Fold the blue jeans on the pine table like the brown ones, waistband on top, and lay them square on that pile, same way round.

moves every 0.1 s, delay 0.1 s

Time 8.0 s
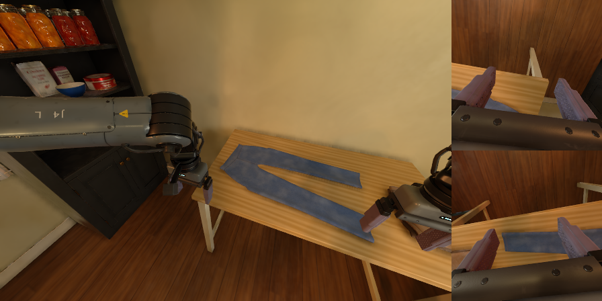C539 R597590285500600500406500535094e603516210 L479600317500600500406500535094e415518279 E521539

hold
E490504
E464512
E432524
E405533
E396536
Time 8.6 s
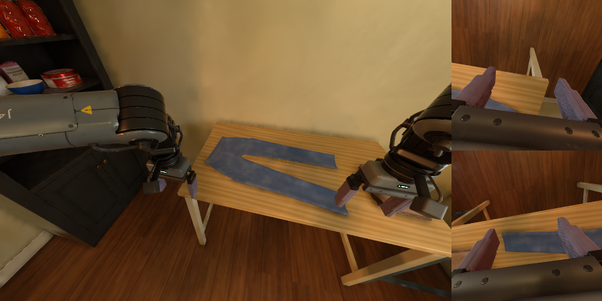C543 R581588306500600500401500512094e604514234 L458598310500600500401500512094e405516257 E507543

E408532
E438521
hold
hold
hold
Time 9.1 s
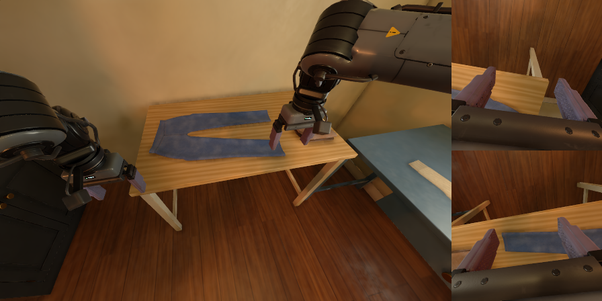C550 R551585328500600500402500479094e596511268 L434596292500600500402500479094e401514225 E488550

hold
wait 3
B500501495
B501502484
B502503471
B503504458
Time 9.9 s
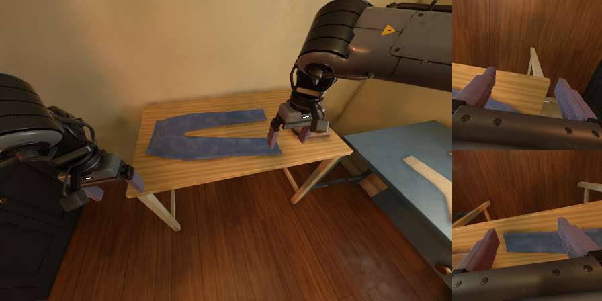C550 R550585328500600500402500478094e597511267 L433596291500600500402500478094e401514226 E488550

B504506447
B504507439
B504508433
B505508428
B505508425
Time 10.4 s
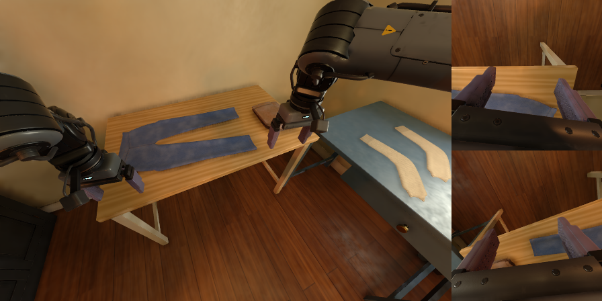C550 R550585328500600500402500478094e598511266 L433596291500600500402500478094e401514228 E488550

B505508426
B505508430
B505508435
B504507443
B503505453
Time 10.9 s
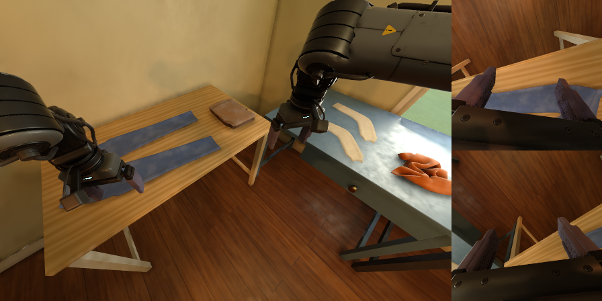C550 R550585328500600500402500478094e597511266 L433596291500600500402500478094e401514227 E488550

B502504464
B501503476
B501501489
hold
hold
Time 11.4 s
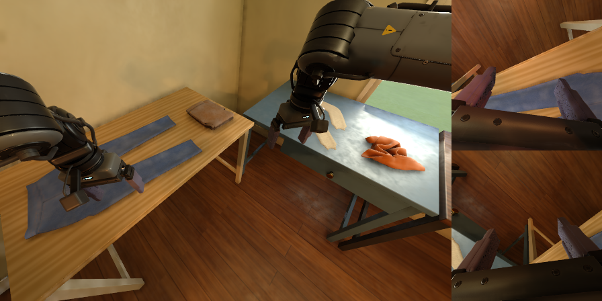C550 R550585328500600500402500478094e596511268 L433596291500600500402500478094e401514224 E488550

hold
hold
hold
hold
B500500494
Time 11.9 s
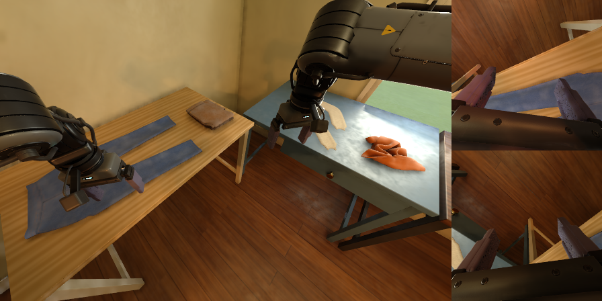C550 R550585328500600500402500478094e596511268 L433596291500600500402500478094e401514224 E488550

B500500480
B500501464
B500502451
B500502441
B500502434
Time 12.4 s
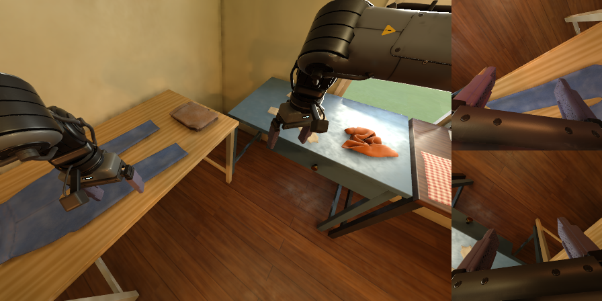C550 R550585328500600500402500478094e596511268 L433596291500600500402500478094e401514224 E488550

B500502431
B500501433
B500501440
B500501451
B500501463
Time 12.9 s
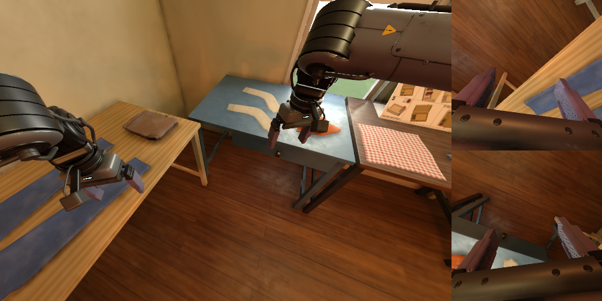C550 R550585328500600500402500478094e596511268 L433596291500600500402500478094e401514224 E488550

B500501478
hold
hold
hold
hold
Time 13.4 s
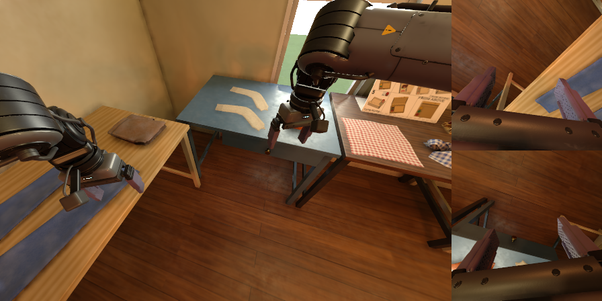C550 R550585328500600500402500478094e596511268 L433596291500600500402500478094e401514224 E488550

hold
R500501500 L500501500
R500506500e500506500 L500506500e500506500
R500514500e500514500 L500514500e500514500
R500521499e501520500 L500521499e500520500
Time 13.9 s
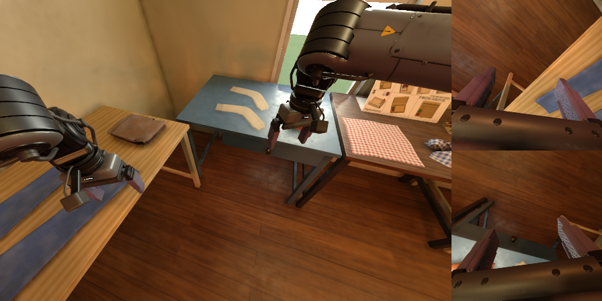C550 R550585328500600500402500478094e596511268 L433596291500600500402500478094e400514224 E488550

R500525500e502523501 L500525500e499523501
R500525500e501523501 L500525500e499523501
R500522500e501522501 L500522500e499522500
R500521500e501521500 L500521500e500521500
R500520500e500520500 L500520500e500521500
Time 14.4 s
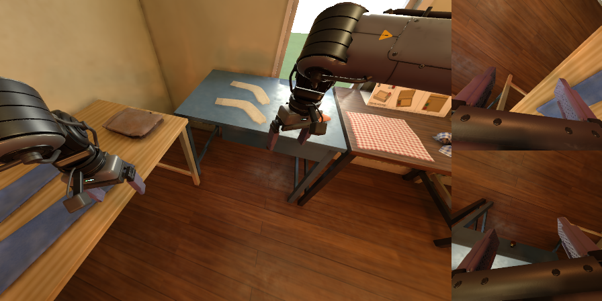C550 R550587328500600500402500478094e597512269 L433597291500600500402500478094e400514225 E488550

R500519500e500520500 L500520500e500520500
R500519500e500519500 L500519500e500519500
R500516500e499518499 L500516500e501518499
R500509500e497512497 L500509500e502513498
Re498505498
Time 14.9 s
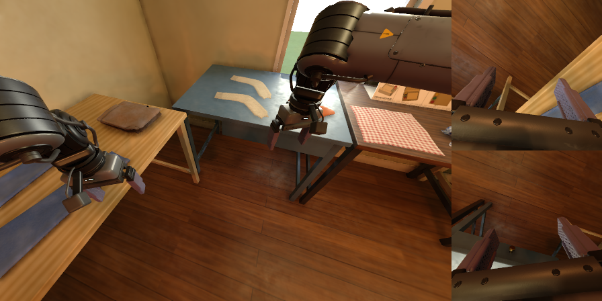C550 R550585328500600500402500478094e596511268 L433596291500600500402500478094e400514224 E488550

hold
hold
hold
L500500500
E508500
E530498
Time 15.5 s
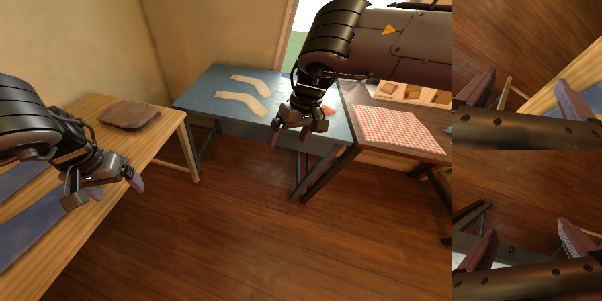C550 R551585328500600500402500478094e596511268 L433595291500600500402500479094e401514224 E488550

E561496
E594493
E621491
E640490
E648490
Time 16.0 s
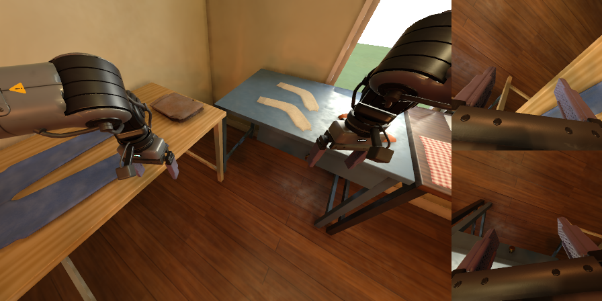C548 R588586299500600500402500521094e604512226 L466596315500600500402500521094e408514267 E513548

E644490
E628491
E603493
E569495
hold
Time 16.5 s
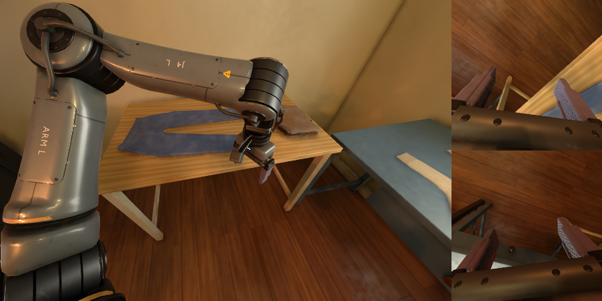C545 R614587228500600500439500579094e579513161 L532597318500600500439500580094e457515320 E553545

hold
hold
hold
hold
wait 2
L498500506500503498500
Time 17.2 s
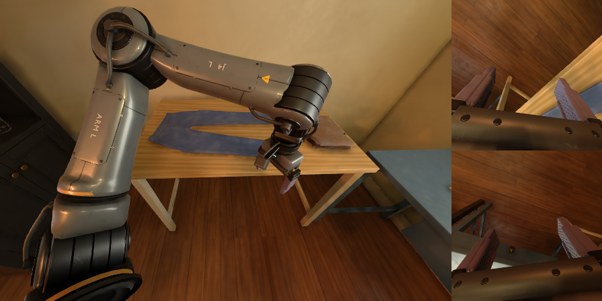C545 R614587218500600500446500584094e573513155 L539597316500600500446500584094e465515323 E558545

L495500513500507495500
L492500519501511493500
L490499524501514492497
L489499526502515491500e468515517
L489499527503515491496e468519517
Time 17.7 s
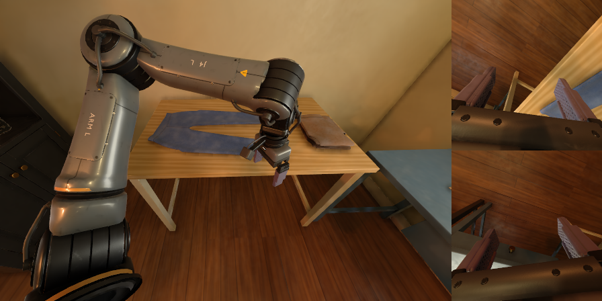C545 R614587218500600500446500584094e573513155 L535597325511599500463504593094e451520330 E558545

L489499528504515491500
L488499529505515492500
L487499530506514492500e470523512
L486499531507514492497e470530514
L485500531508514493500e471529511
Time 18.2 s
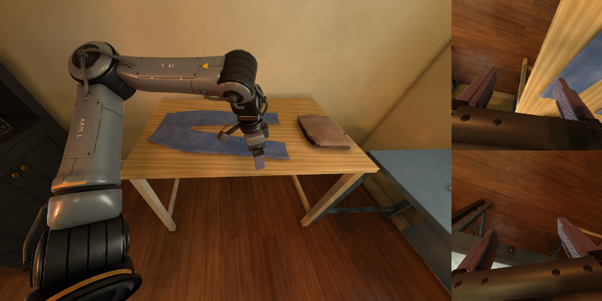C545 R614587218500600500446500584094e573513155 L529596341528596503491499600087e433533338 E558545

L484500532509513493500e472528507
L483499532510513494500e473530506
L482499533510513494497e475533505
L481500534511512495500e476532503
L481501535512512496500e479532502
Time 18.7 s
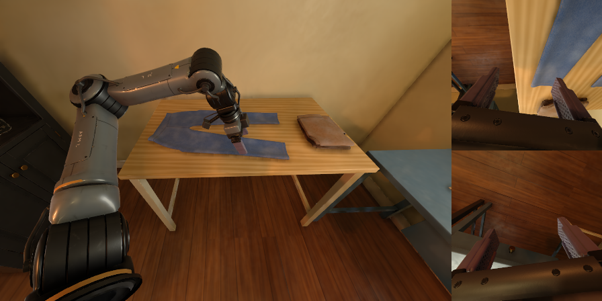C545 R614587218500600500446500584094e573513155 L519596359541590511516481597084e419550340 E558545

L480500535513512496500
L478501536513511497497
L477500536514511498500
L476501537515510500500
L474502537515510501500
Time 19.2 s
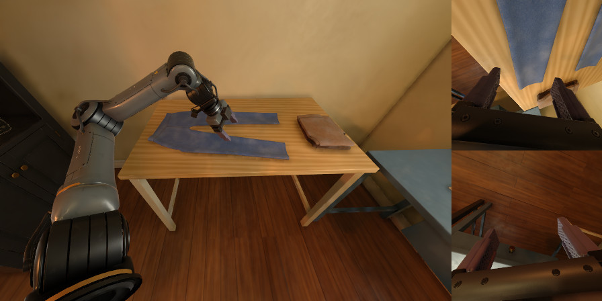C545 R614587218500600500446500584094e573513155 L507597378550584522535457583081e409566339 E558545

L473503537515510501497
L472503537515509502500
L471503536515508504500
L471504536515507505500
L470505537515507506497
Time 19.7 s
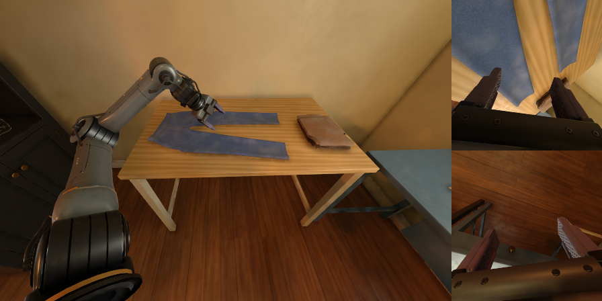C545 R614587218500600500446500584094e573513155 L491598399551578536550439561078e402576336 E558545

L468505537515507507500
L467505536515507508500
L466506535514506510500
L466506534513506511497
L465507533512506511500
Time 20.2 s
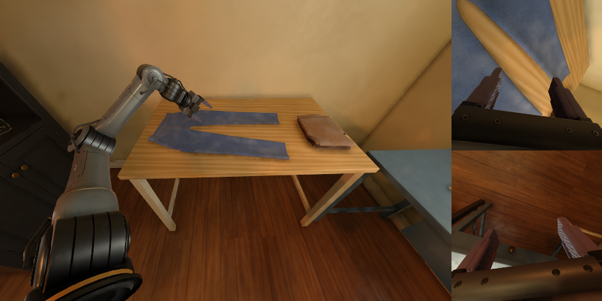C545 R614587218500600500446500584094e573513155 L473601418545574550567435536072e399580334 E558545

L464508533512505512500
L464509532511505513500
L464509530510505514497
L464509529508505515500
L464509528507505516500
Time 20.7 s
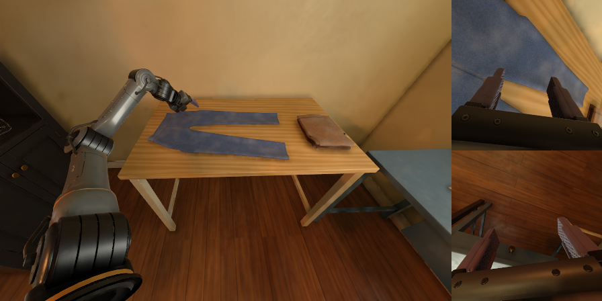C545 R614587218500600500446500584094e573513155 L453606436533573560584449516069e398579333 E558545

L464509527507505516500
L464510526506505516497
L464511524504505517500
L464511523503505517500
L465511522502505517500
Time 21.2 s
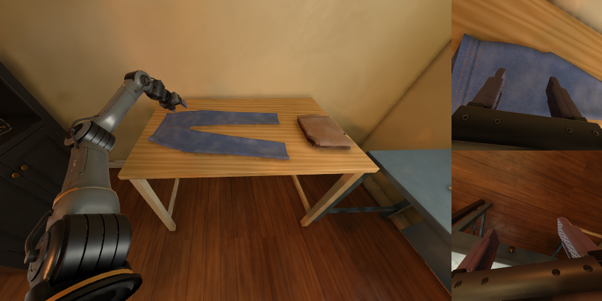C545 R614587218500600500446500584094e573513155 L432612450516575565597476503066e402574336 E558545

L467511520501505516500
L474508516500504513500
L482505511500502509497
L492502505500501505497
L498501501500501502497
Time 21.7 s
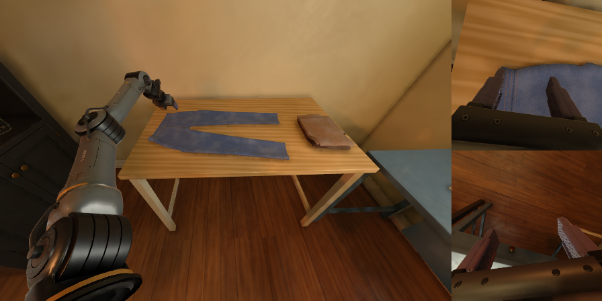C545 R614587218500600500446500584094e573513155 L418616458503577564600499496066e410569340 E558545

L500500500500500500500
hold
hold
hold
L500505503
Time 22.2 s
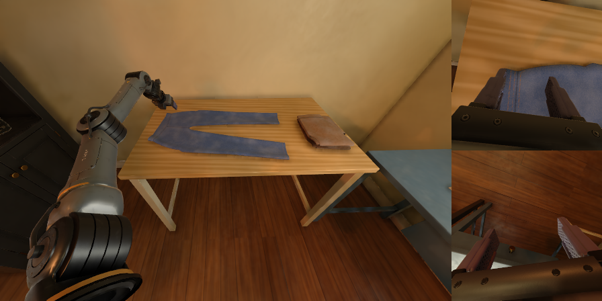C545 R614587218500600500446500584094e573513155 L417616458503577564600500496063e410569340 E558545

L499510506500500500497
L499514509
L499517510
L498518510
L498518509
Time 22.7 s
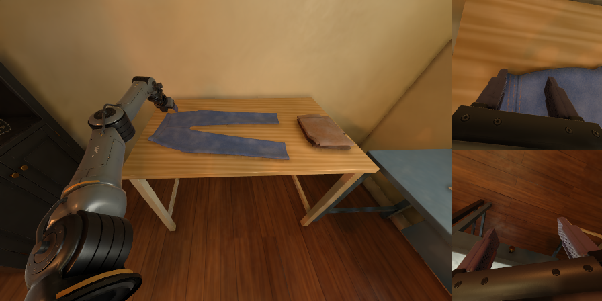C545 R614587218500600500446500584094e573513155 L417625463503577564600500496060e419569344 E558545

L500515507
L500511504
L500506502
hold
hold
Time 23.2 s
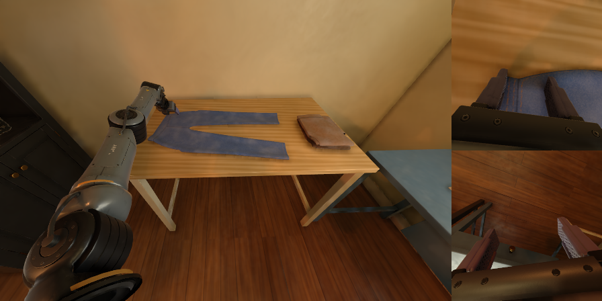C545 R614587218500600500446500584094e573513155 L417629465503577564600500496060e426571346 E558545

hold
L499502500
L499503500
hold
L500503499
hold
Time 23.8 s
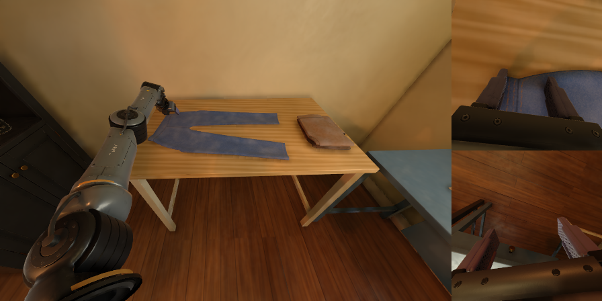C545 R614587218500600500446500584094e573513155 L417630465503577564600500496060e426572346 E558545

hold
L500503499500500500490
L500503499500500500490
L499503499500500499490
hold
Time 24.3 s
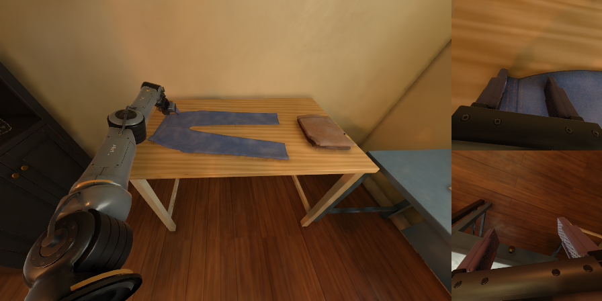C545 R614587218500600500446500584094e573513155 L417630465503576565600500496059e425571346 E558545

hold
hold
L502503498499501500493
hold
hold
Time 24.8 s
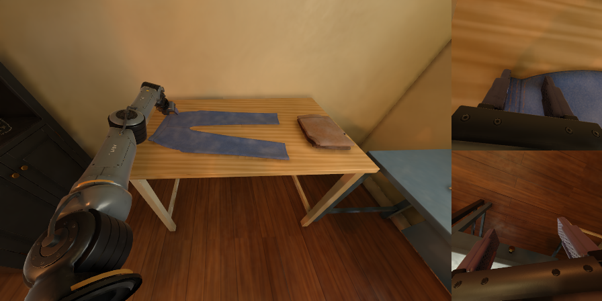C545 R614587218500600500446500584094e573513155 L416630465503576564600501495050e426572346 E558545

L501503498500500499504
hold
hold
hold
L501503498499500500490
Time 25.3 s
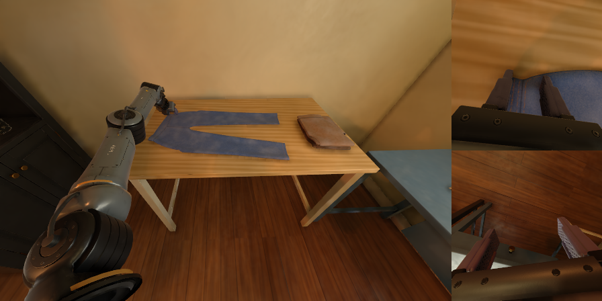C545 R614587218500600500446500584094e573513155 L416630465503576565600500495044e425571345 E558545

L501503498499500500490
L501503498499500499490
hold
L501503498500500500503
hold
